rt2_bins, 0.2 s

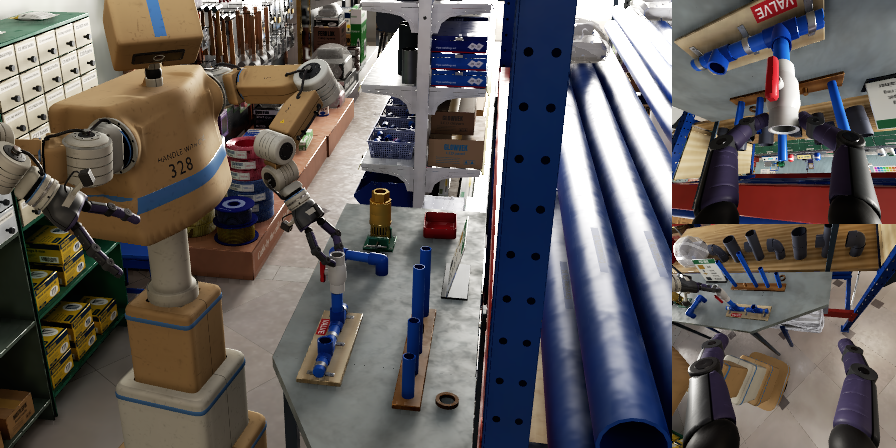R 193 -436 1297, 64 39 -67, 32 -92 -23, 126, tips 0 -74 146, 0 74 147. L 410 65 1064, 61 -9 -79, 15 99 0, 28, tips 0 22 145, 0 -22 146. Base. Camera 971 -1504 1899, -31 86 -41, 94 33 -1

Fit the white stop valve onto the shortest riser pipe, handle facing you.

0 128 128 128 128 128 128 0 128 128 128 128 128 128 128 128 124 128 128 128 227 128 128 128 128 128 128 128 128 128
